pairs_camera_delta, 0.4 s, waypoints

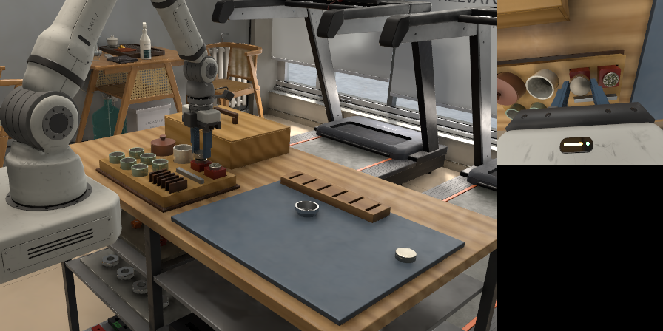R -128 -39 1423, -2 93 36, 66 28 -70, 40. Base. Camera 554, 2 -94 -35

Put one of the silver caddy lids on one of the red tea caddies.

position x=+0 y=+9 z=+4 grip=-10
